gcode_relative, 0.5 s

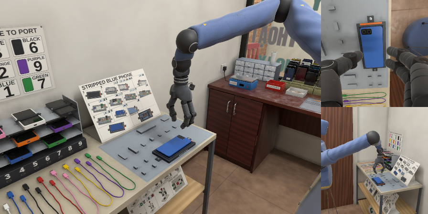R 717 -88 147, 0 0 -100, -100 3 0, 50, tips 0 -37 177, 15 36 179, -15 35 178. Base. Camera 84 557 636, 69 -58 -42, -65 -76 -1

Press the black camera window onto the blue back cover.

G91 G1 X-2.1 Y2.3 Z4.6 A0.0 B0.0 C0.0 S50.1
